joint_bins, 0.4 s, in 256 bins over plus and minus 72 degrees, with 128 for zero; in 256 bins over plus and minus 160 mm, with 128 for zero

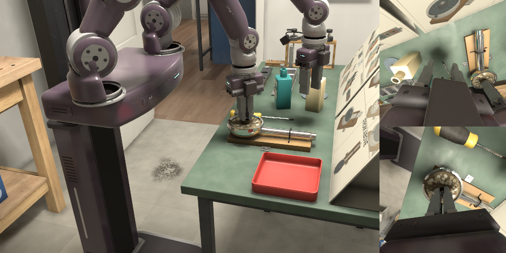R joints -43 32 24 95 0 27 94, 355 82 78, 1 1 -100, 78 63 1, 10. L joints 3 38 16 83 0 44 -32, 518 212 125, -1 0 -100, -48 -88 1, 45. Torso joints 729. Base. Camera 618 -927 577, -36 82 -45, 93 37 -7

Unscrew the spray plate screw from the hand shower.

128 128 128 127 128 129 38 0 128 128 128 128 128 128 128 123 128 128 128 128
